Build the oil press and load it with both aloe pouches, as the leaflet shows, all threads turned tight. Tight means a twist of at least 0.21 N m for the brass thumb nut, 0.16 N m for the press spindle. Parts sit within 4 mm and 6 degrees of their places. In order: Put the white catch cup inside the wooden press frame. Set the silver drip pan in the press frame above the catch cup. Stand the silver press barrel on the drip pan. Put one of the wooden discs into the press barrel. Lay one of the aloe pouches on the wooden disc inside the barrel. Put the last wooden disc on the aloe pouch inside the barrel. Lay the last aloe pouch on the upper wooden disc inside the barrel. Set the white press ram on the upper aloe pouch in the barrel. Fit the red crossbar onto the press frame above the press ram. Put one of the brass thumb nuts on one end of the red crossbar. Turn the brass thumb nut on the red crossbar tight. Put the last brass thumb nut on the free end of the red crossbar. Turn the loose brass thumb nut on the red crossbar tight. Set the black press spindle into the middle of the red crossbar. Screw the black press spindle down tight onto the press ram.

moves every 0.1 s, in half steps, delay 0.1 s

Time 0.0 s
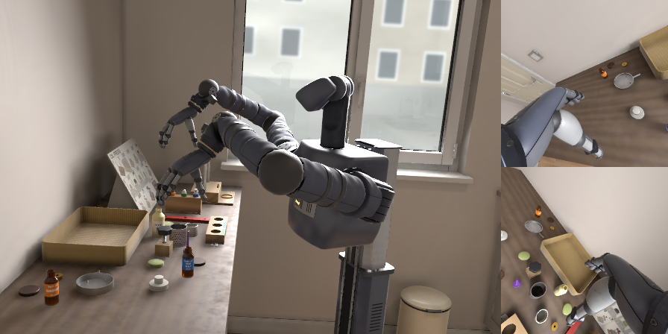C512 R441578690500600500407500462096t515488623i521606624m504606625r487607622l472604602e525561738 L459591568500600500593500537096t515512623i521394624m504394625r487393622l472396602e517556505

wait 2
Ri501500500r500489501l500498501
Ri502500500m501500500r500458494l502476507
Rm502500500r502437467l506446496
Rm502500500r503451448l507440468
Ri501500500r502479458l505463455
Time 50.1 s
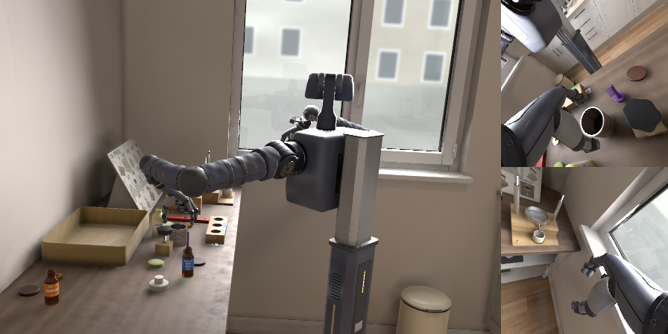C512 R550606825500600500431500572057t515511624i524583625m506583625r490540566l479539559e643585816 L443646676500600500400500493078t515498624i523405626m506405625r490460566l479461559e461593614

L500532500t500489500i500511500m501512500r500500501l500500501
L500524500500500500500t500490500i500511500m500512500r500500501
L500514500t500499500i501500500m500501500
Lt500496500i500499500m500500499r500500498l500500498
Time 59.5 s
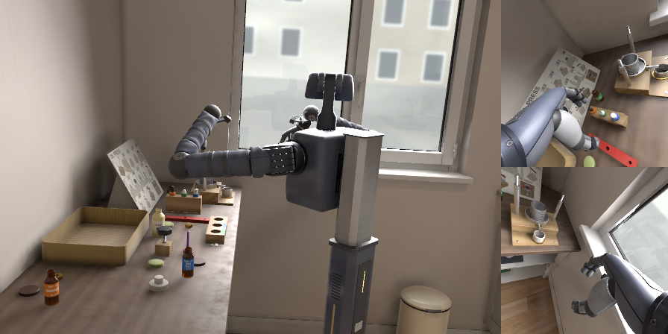C512 R550606825500600500431500572057t515511624i524583625m506583625r490540566l479539559e643585816 L449604752499600500570500428073t515497625i524409626m507409625r490460566l478461560e445594666

L488506394
L489506398
L491504408
L492502432
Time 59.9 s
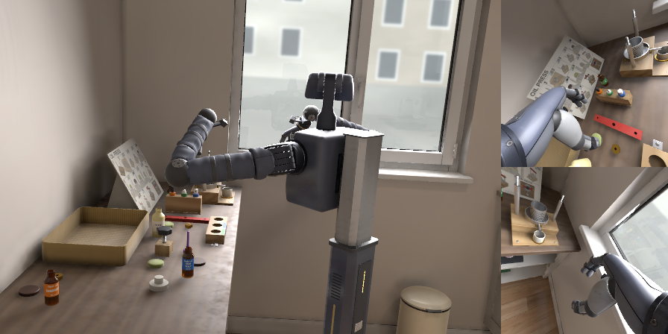C512 R550606825500600500431500572057t515511624i524583625m506583625r490540566l479539559e643585816 L446605730500600500569500428073t515497625i524409626m507409625r490460566l478461560e448593642

L495502458
L497502480
hold
hold
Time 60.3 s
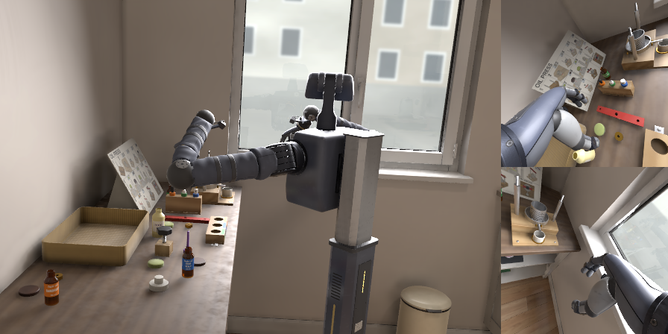C512 R550606825500600500431500572057t515511624i524583625m506583625r490540566l479539559e643585816 L446606724500600500569500428073t515497625i524409626m507409625r490460566l478461560e450592634

hold
hold
B500500502
B500500506
B500500512
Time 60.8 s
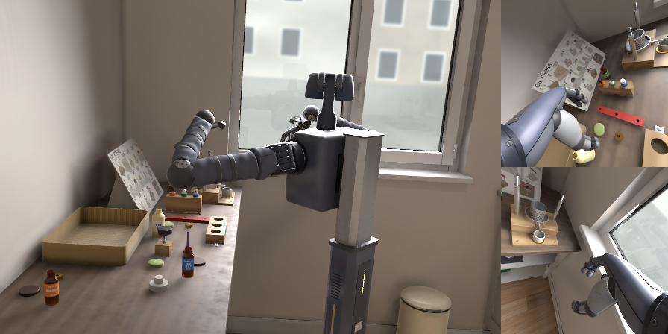C512 R550606825500600500431500572057t515511624i524583625m506583625r490540566l479539559e642585817 L446606724500600500570500428073t515497625i524409626m507409625r490460566l478461560e450592634

B500500517
B500500521
R499500499 L499500499 B500500524
B500500528
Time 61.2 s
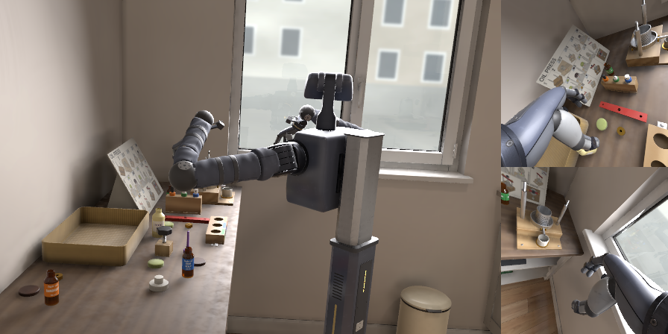C512 R543606824500600500427500568057t515511624i524583625m506583625r490540566l479539559e634585821 L444606717500600500573500432073t515497625i524409626m507409625r490460566l478461560e454592626

B500500533
B500500538
L500500497 B500500541
R499498499 B500500545
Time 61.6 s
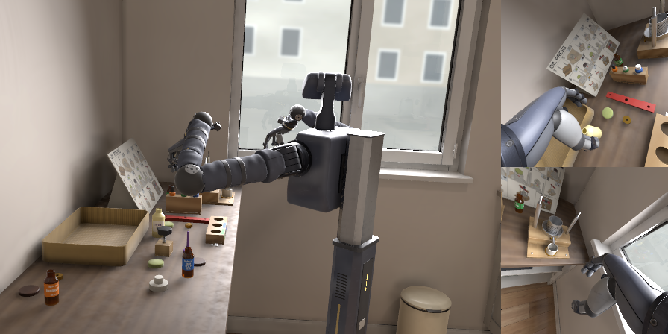C512 R529606819500600500420500560057t515511624i524583625m506583625r490540566l479539559e620585826 L442606702500600500580500440073t515497625i524409626m507409625r490460566l478461560e462592612

B500500549
B500500553
B500500556
R499500499 B500500559
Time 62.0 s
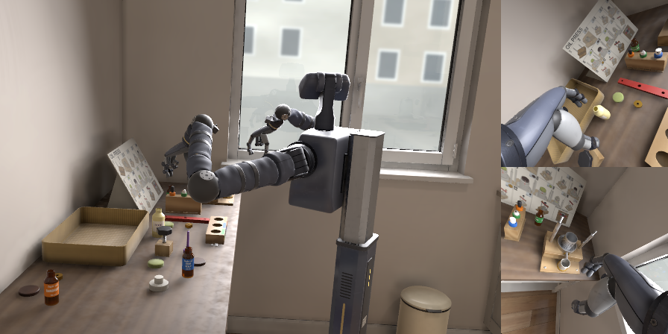C512 R509606810500600500412500547057t515511624i524583625m506583625r490540566l479539559e597585831 L442606681500600500588500453073t515497625i524409626m507409625r490460566l478461560e476592594

B500500562
B500500566
B500500569
B500500571
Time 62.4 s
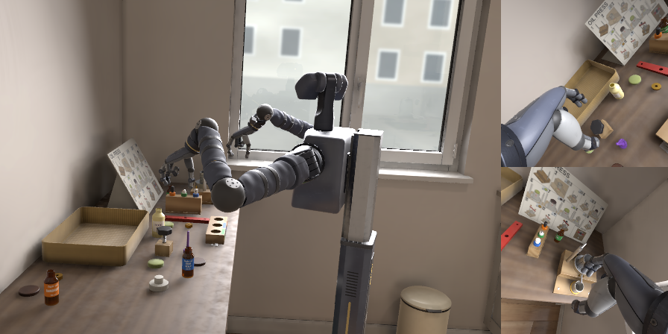C512 R487606794500600500404500529057t515511624i524583625m506583625r490540566l479539559e569585831 L446606654500600500596500471073t515497625i524409626m507409625r490460566l478461560e497592576

B500500573
L501500499 B500500576
B500500579
B500500580
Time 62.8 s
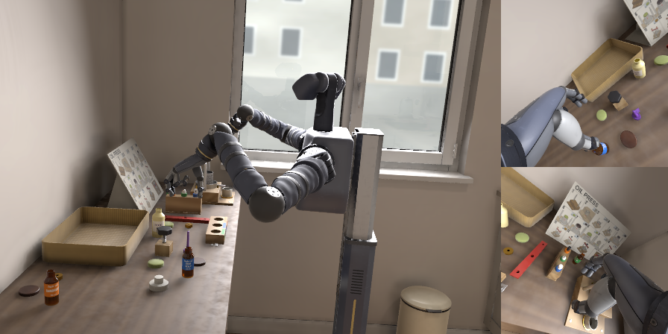C512 R466606770500600500400500507057t515511624i524583625m506583625r490540566l479539559e536585825 L458606625500600500600500494073t515497625i524409626m507409625r490460566l478461560e526592560

B500500581
L501498499 B500500583
B500500585
L501500499500498500500 B500500585
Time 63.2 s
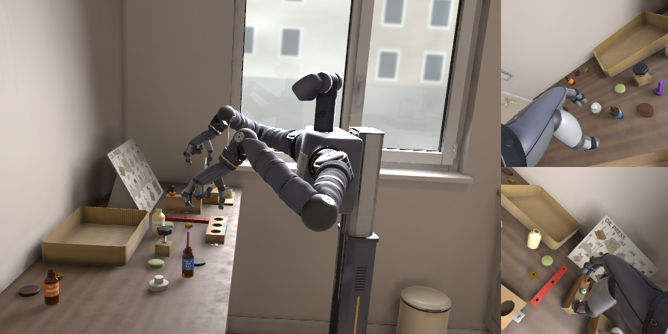C512 R450606740500600500402500482057t515511624i524583625m506583625r490540566l479539559e504585810 L478606597500600500598500519073t515497625i524409626m507409625r490460566l478461560e560592551

L500500500 B500500586
B500500587
B500500587
B500500586
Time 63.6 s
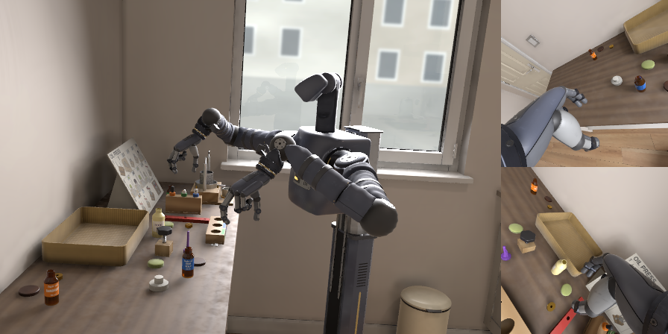C512 R442606704500600500410500457057t515511624i524583625m506583625r490540566l479539559e475585786 L506606573500600501590499544073t515497625i524409626m507409625r490460566l478461560e597592551

B500500586
B500500586
B500500585
B500500584
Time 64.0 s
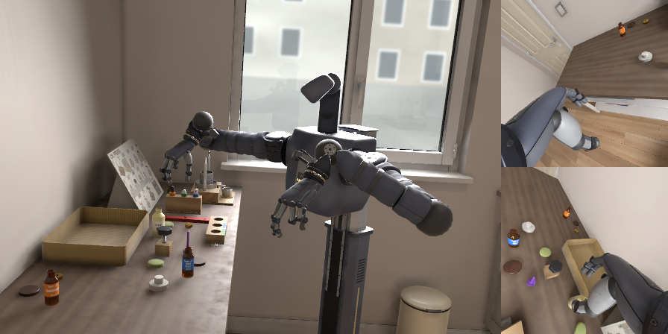C512 R443606668500600500424500435057t515511624i524583625m506583625r490540566l479539559e454585756 L539606558500600501575500566073t515497625i524409626m507409625r490460566l478461560e633592560

B500500583
B500500582
B500500580
B500500578
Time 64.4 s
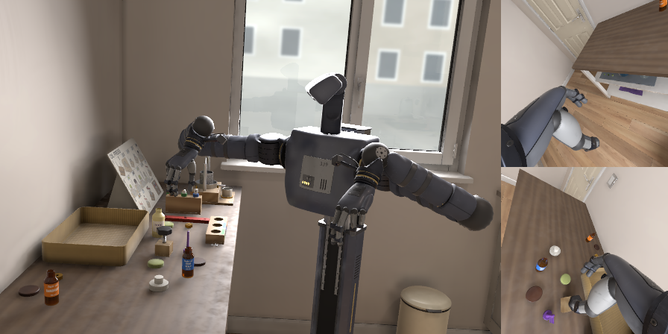C512 R453606634500600500443500418057t515511624i524583625m506583625r490540566l479539559e442585723 L573606552500600501556500583073t515497625i524409626m507409625r490460566l478461560e664592578

B500500576
B500500573
B500500570
B500500568
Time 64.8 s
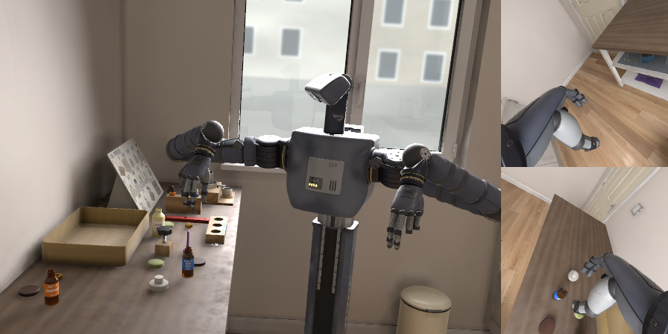C512 R469606607500600500463500407057t515511624i524583625m506583625r490540566l479539559e438585691 L605606555500600501536500593073t515497625i524409626m507409625r490460566l478461560e687592599

B500500565
B500500562
B500500559
B500500555
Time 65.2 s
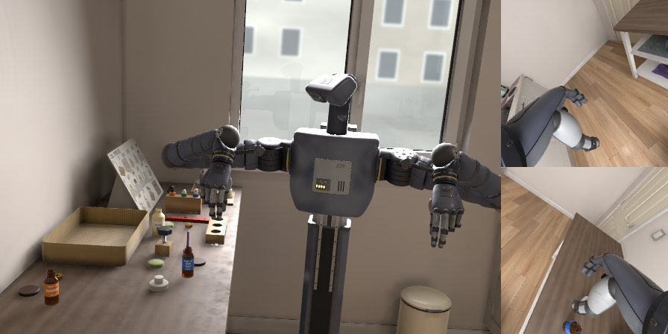C512 R487606587500600500482500402057t515511624i524583625m506583625r490540566l479539559e440585664 L631606562500600500517500599073t515497625i524409626m507409625r490460566l478461560e702592622

B500500551
R499500501 B500500548
L497500500 B500500545
B500500540
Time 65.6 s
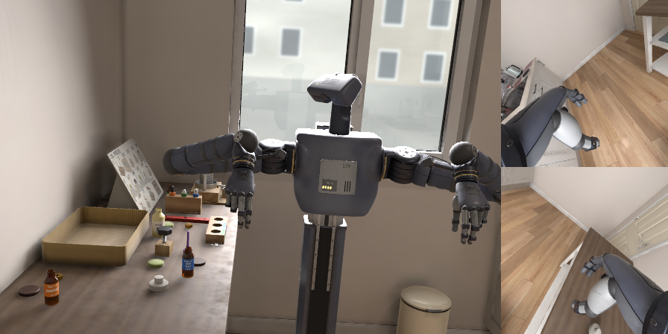C512 R504606574500600500498500400057t515511624i524583625m506583625r490540566l479539559e446585644 L650606572500600500501500600073t515497625i524409626m507409625r490460566l478461560e711592641

B500500536
B500500532
B500500528
R499500501 L500498500500502500500 B500500523
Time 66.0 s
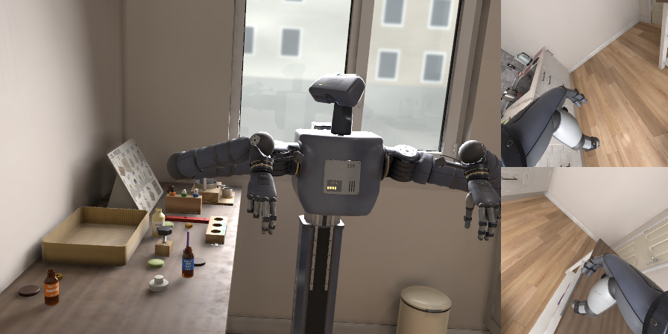C512 R517606567500600500508500400057t515511624i524583625m506583625r490540566l479539559e451585630 L662606580500600500490500600073t515497625i524409626m507409625r490460566l478461560e715592654

B500500519
L499500499 B500500514
R497500500 B500500510
B500500505
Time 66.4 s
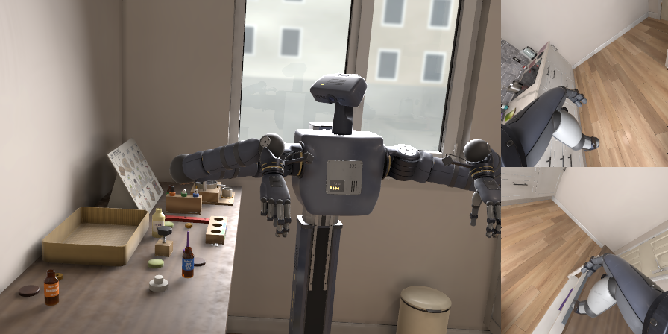C512 R524606564500600500514500401057t515511624i524583625m506583625r490540566l479539559e454585625 L668606584499600500486500599073t515497625i524409626m507409625r490460566l478461560e717592660

B502500499
B508500489
B517500475
R499502496 L497502494 B527499461
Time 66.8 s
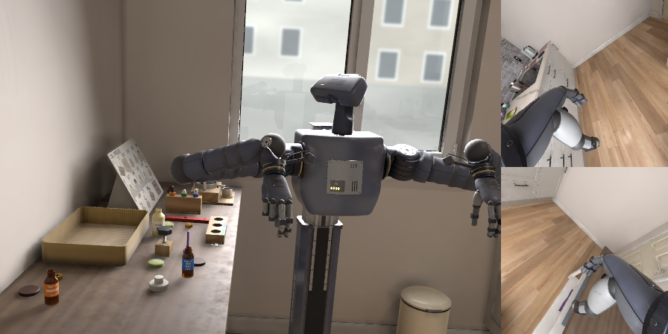C512 R522606563500600500512500401057t515511624i524583625m506583625r490540566l479539559e452585625 L667605582499600500487500599073t515497625i524409626m507409625r490460566l478461560e716592653

B535498449
L494502491 B542498440
R496502499 B547497435
B551497429
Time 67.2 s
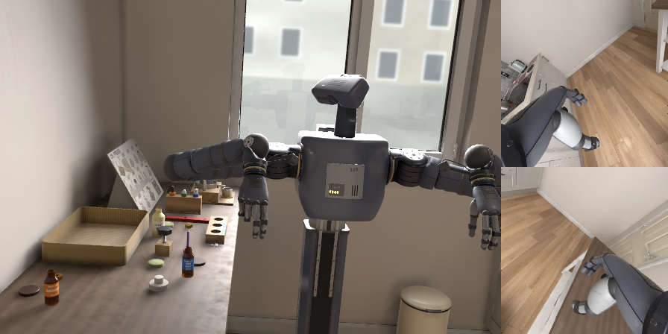C512 R503606557500600500496500400057t515511624i524583625m506583625r490540566l479539559e444585631 L648606552500600500504500600073t515497625i524409626m507409625r490460566l478461560e708592611

B553497427
B552497427
B550497428
B547497434
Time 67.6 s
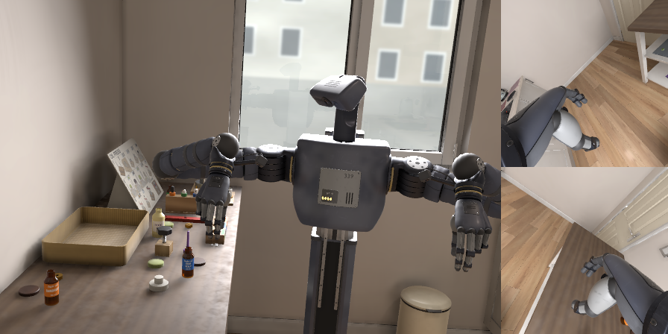C512 R476606554500600500474500403057t515511624i524583625m506583625r490540566l479539559e435585640 L617606516500600501526499597073t515497625i524409626m507409625r490460566l478461560e688592561

B541497443
B534498453
B526499465
B517499478
